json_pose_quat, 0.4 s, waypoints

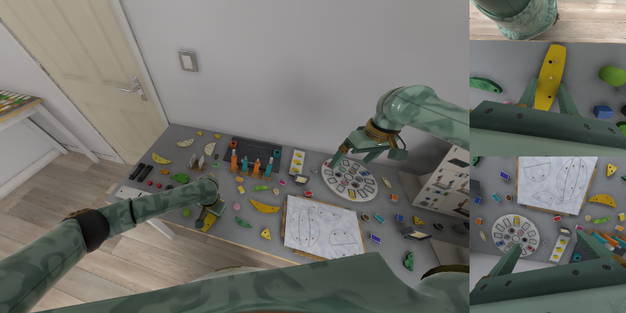R 372 -431 264, 0 0 -100, 0 100 0, 110. L 359 46 14, -1 0 -100, 59 81 0, 39. Base. Head -8 50. Camera 113 -11 667, 64 -9 -77, -14 -99 0
{"right": {"position": [0.372, -0.431, 0.264], "rotation": [0.000, 0.001, -1.000, 0.000], "gripper": 0.110}, "left": {"position": [0.359, 0.046, 0.014], "rotation": [0.002, -0.307, -0.952, 0.002], "gripper": 0.039}, "base": [0.000, 0.000, 0.000], "head": [-0.141, 0.874]}

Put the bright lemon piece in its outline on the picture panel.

{"right": {"position": [0.372, -0.431, 0.263]}, "left": {"position": [0.360, 0.046, 0.027], "rotation": [0.002, -0.304, -0.953, 0.002], "gripper": 0.026}}
